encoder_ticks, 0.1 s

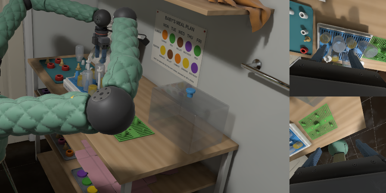R joints 116 44 -86 117 -63 101 -104, 600 -130 313, 0 0 -100, 0 -100 0, 110. L joints -39 116 51 119 111 -87 60, 630 374 196, 0 0 -100, 22 -98 0, 69. Torso joints 475. Camera 256 -1306 798, 33 85 -42, 94 -31 10
3372,2554,1074,3376,1333,3198,861,110,1605,3371,2626,3399,3315,1053,2729,69,475

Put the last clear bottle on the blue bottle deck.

3373,2553,1074,3375,1333,3198,862,110,1624,3339,2629,3380,3314,1010,2691,69,475
